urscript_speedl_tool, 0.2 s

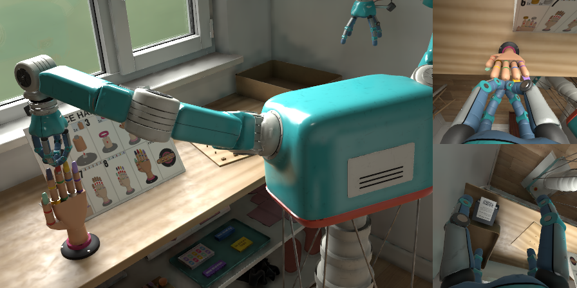R 469 469 1642, 0 100 0, -94 0 -35, 126, tips 0 -73 123, 72 0 123, 0 72 123, -72 0 123. L -412 531 990, -1 100 -3, 1 3 100, 0, tips 0 6 121, 6 0 122, 0 -6 122, -7 0 121. Base. Camera 797, -3 46 89, 100 7 0

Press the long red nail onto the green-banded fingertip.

speedl(in_tool([0.000, 0.000, 0.000, 0.00, 0.00, 0.00]), a=5) # right
rq_move(0) # right
set_thumb([0.000, 0.000, 0.000]) # right
set_index([0.000, 0.000, 0.000]) # right
set_middle([0.000, 0.000, 0.000]) # right
set_ring([0.000, 0.000, 0.000]) # right
speedl(in_tool([-0.002, 0.003, 0.011, 0.00, 0.00, 0.00]), a=5) # left
rq_move(255) # left
set_thumb([0.000, 0.000, 0.000]) # left
set_index([0.000, 0.000, 0.005]) # left
set_middle([0.000, 0.000, 0.005]) # left
set_ring([0.000, 0.000, 0.000]) # left
set_base([0.000, 0.000, 0.00])
